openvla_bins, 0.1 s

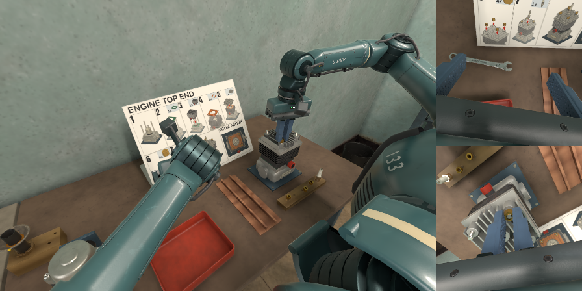R 194 -27 610, 2 81 58, -97 15 -18, 11. L -86 63 502, -25 20 95, 92 -25 30, 110. Base. Camera 525, -2 -81 -58

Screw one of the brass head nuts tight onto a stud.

128 128 128 129 160 151 18 128 128 128 128 128 128 255 128 128 128
